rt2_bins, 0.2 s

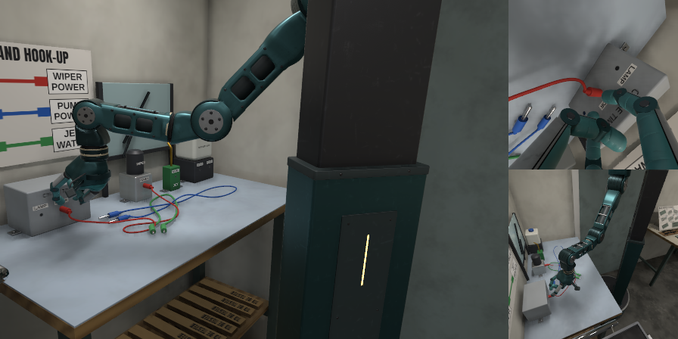R 281 532 77, 47 44 -76, 56 52 64, 32, tips 0 29 106, 19 11 153, -19 11 152. Base. Camera -666 398 391, 91 -33 -24, -33 -94 5

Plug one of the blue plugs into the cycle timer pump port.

0 129 113 135 128 128 164 199 128 128 128 128 128 128 128 128 128 128 128 128
